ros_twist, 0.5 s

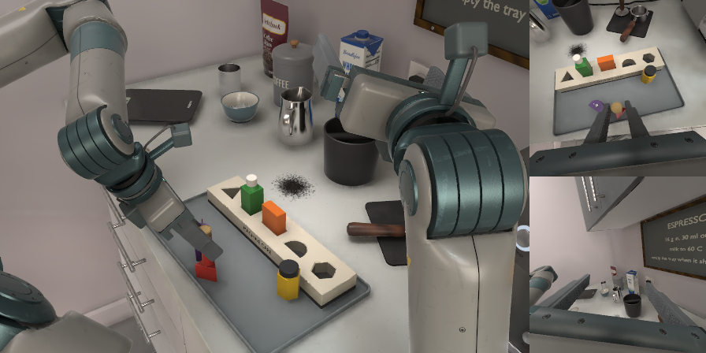R 527 -365 387, 76 65 -7, 61 -74 -29, 128. L 420 -163 75, 46 -17 -87, -35 -94 0, 34. Camera 17 -610 619, 63 52 -58, 62 -78 -1

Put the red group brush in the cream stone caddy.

right_twist: {linear: {x: 0.000, y: 0.000, z: 0.000}, angular: {x: 0.00, y: 0.00, z: 0.00}}
right_gripper: {position: 0.128}
left_twist: {linear: {x: -0.001, y: -0.001, z: -0.019}, angular: {x: 0.00, y: 0.00, z: 0.00}}
left_gripper: {position: 0.034}
